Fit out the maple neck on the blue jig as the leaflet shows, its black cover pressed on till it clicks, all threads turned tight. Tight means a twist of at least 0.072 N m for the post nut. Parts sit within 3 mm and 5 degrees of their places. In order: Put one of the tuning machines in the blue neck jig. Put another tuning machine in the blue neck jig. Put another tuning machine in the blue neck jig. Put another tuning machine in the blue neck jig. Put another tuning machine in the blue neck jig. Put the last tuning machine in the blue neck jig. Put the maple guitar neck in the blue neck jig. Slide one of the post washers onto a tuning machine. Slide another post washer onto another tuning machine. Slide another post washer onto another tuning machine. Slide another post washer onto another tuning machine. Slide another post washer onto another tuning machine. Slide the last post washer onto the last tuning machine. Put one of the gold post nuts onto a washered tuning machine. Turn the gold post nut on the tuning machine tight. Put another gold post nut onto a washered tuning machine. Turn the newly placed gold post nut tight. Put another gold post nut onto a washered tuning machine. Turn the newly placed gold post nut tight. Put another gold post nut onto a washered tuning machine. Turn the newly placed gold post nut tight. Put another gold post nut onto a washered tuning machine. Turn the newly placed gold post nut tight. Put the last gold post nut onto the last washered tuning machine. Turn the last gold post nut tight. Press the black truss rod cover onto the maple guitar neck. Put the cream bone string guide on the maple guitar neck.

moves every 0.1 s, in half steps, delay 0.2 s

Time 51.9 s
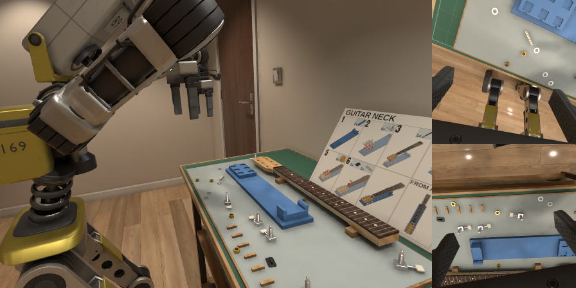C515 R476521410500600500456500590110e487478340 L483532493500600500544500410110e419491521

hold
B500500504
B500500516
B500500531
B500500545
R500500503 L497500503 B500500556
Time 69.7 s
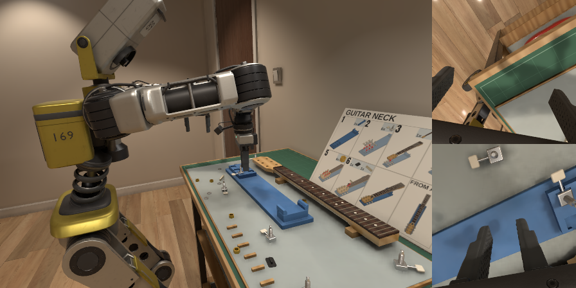C515 R518577451500600500500500600029e514504384 L472561552500600499587500451110e400507559

R510500400499556501500e480494406
R509502398499558501500
R510500400499558501500
R510500400499556499500
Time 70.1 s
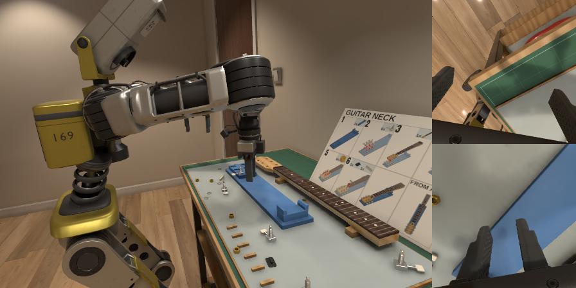C515 R519577428500600500541500591029e511502362 L472561552500600499587500451110e400507559

R509500401499554499500
R510502400499552501500
R510504400499548501500
R507512408500540500500
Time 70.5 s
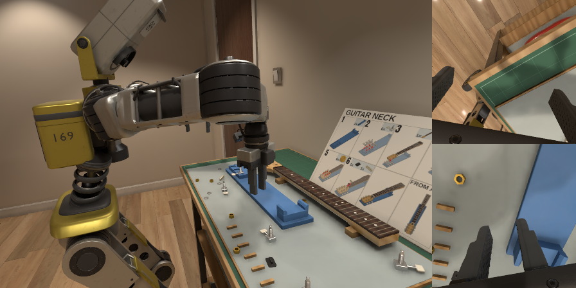C515 R521577406500600500576500565029e501504342 L472561552500600499587500451110e400507559

R505524424500532500500
R505532446497522500500
R502532468497514500500
R503522483500508500500
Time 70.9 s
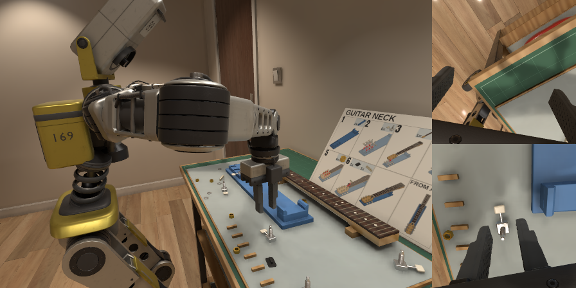C515 R522581387500600501591500541029e489509327 L472561552500600499587500451110e400507559

R502510493
hold
hold
R502512496
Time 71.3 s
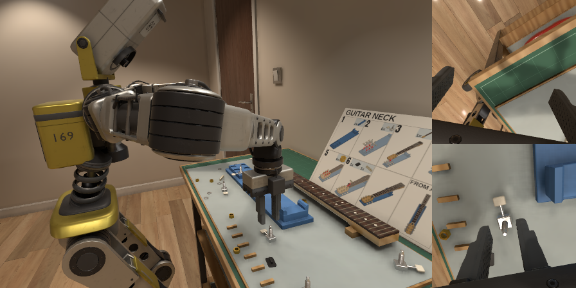C515 R523585384500600500593500536029e486511325 L472561552500600499587500451110e400507559

R503526489499498499500e501498504
R502538487
R503540492500498500500
R502534496500498500500
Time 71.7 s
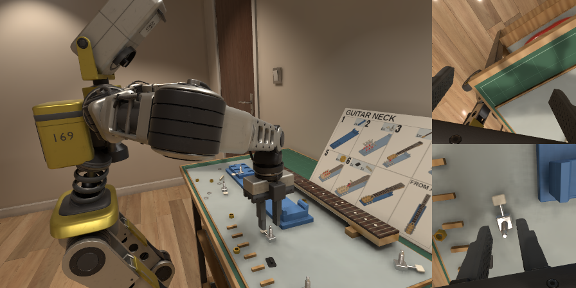C515 R523589382500600500593500537029e486511325 L472561552500600499587500451110e400507559

R501522499
R500510500
hold
hold
